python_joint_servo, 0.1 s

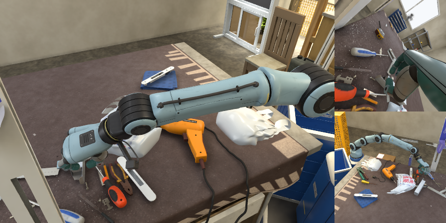R joints 59 55 1 40 -22 37 -1, 725 -903 78, -22 -33 -92, 60 -79 14, 5, tips 21 39 128, 21 73 129, 7 52 89, -12 48 79, -25 46 71. Camera 1077 -539 627, -74 -25 -62, -32 95 0
arm.servo_j([1.035, 0.960, 0.013, 0.704, -0.378, 0.653, -0.014])
arm.gripper.move(0.005)
arm.move_thumb(0.021, 0.039, 0.128)
arm.move_index(0.021, 0.073, 0.129)
arm.move_middle(0.007, 0.052, 0.089)
arm.move_ring(-0.012, 0.048, 0.079)
arm.move_little(-0.025, 0.046, 0.071)

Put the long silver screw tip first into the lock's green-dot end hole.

arm.servo_j([1.032, 0.964, 0.014, 0.701, -0.393, 0.656, -0.009])
arm.move_middle(0.007, 0.052, 0.088)
